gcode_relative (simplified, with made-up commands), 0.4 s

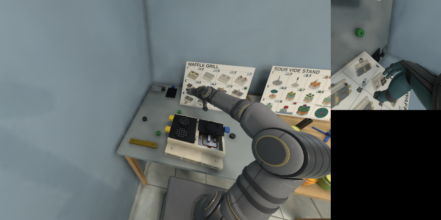R 617 112 143, 81 -26 -53, 27 96 -5, 44, tips 13 11 104, 20 67 105, 6 67 105. Base. Camera 17 171 563, 69 15 -71, 21 -98 0

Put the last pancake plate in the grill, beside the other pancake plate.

G91 G1 X0.9 Y2.2 Z-0.8 A0.0 B0.0 C0.0 S44.5
M100 (base) 34.6 83.3 0.1
